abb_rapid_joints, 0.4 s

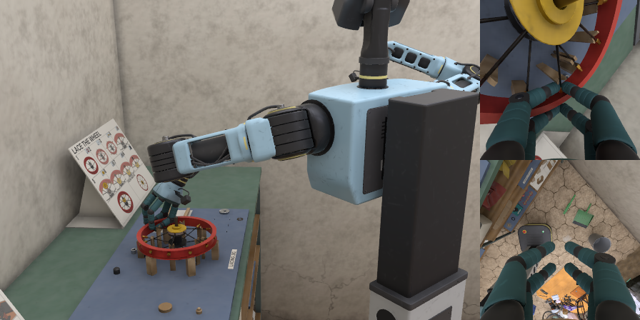R joints 112 88 -85 127 -72 111 -48, 332 -341 333, 0 0 -100, 1 -100 0, 13, tips 19 -14 131, 19 15 131, -19 15 131, -19 -14 131. L joints 70 41 -89 83 -131 97 139, 535 335 86, 8 56 -82, -8 83 55, 0, tips 19 9 130, 19 -7 129, -19 -6 130, -19 6 129. Torso joints 754. Base. Camera -687 904 683, 77 -56 -30, -59 -81 -2
T_ROB_R: MoveAbsJ [112.2,88.3,-85.2,127.2,-72.3,110.7,-48.1], vmax, fine, tool0;
T_ROB_R: g_MoveTo 12.8;
T_ROB_R: Set_thumb [19.0,-14.4,130.7];
T_ROB_R: Set_index [18.6,14.5,131.0];
T_ROB_R: Set_middle [-18.6,14.7,130.6];
T_ROB_R: Set_ring [-18.6,-14.0,130.6];
T_ROB_L: MoveAbsJ [70.2,41.2,-89.1,83.3,-131.5,96.8,138.6], vmax, fine, tool0;
T_ROB_L: g_MoveTo 0.1;
T_ROB_L: Set_thumb [18.9,9.0,130.1];
T_ROB_L: Set_index [18.6,-7.4,129.3];
T_ROB_L: Set_middle [-18.6,-5.9,129.5];
T_ROB_L: Set_ring [-18.6,6.1,129.2];
Set_torso [754.1];
Set_base [0.0,0.0,0.0];

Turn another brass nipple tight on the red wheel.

T_ROB_R: MoveAbsJ [112.2,88.2,-85.2,127.2,-72.3,110.7,-48.1], vmax, fine, tool0;
T_ROB_R: Set_thumb [19.1,-13.7,130.8];
T_ROB_R: Set_index [18.6,14.1,131.0];
T_ROB_R: Set_middle [-18.6,13.8,130.5];
T_ROB_L: MoveAbsJ [63.0,59.7,-75.8,93.3,-116.2,75.0,143.3], vmax, fine, tool0;
T_ROB_L: g_MoveTo 0.0;
T_ROB_L: Set_thumb [18.9,-2.3,125.1];
T_ROB_L: Set_index [18.6,7.6,121.5];
T_ROB_L: Set_middle [-18.6,9.2,121.5];
T_ROB_L: Set_ring [-18.6,-8.0,121.2];
